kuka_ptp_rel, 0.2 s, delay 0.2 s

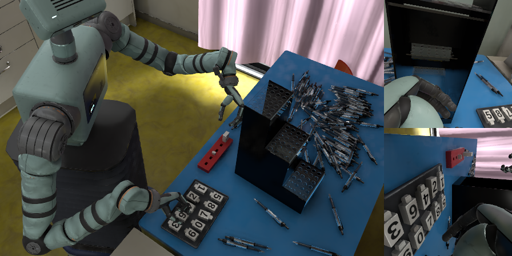R joints -5 31 -1 138 50 -75 -31, 408 -269 77, 61 -33 -72, 48 88 0, 15, tips 12 20 105, 13 58 105, 5 36 62. L joints 45 25 -15 99 97 -95 74, 507 39 181, -38 -69 -61, -92 32 20, 25, tips 13 -21 105, 18 -58 105, 4 -58 105. Torso joints 242. Base. Camera 506 -769 1081, -9 64 -76, 99 13 -1

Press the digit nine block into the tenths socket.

R: PTP_REL {A1 -0.37, A2 -0.25, A3 -0.23, A4 -5.03, A5 -0.58, A6 5.70, A7 -5.01}
R: GRIP(14.8)
L: PTP_REL {A1 2.76, A2 1.06, A3 -2.79, A4 -3.01, A5 3.27, A6 -2.76, A7 6.91}
L: GRIP(24.8)
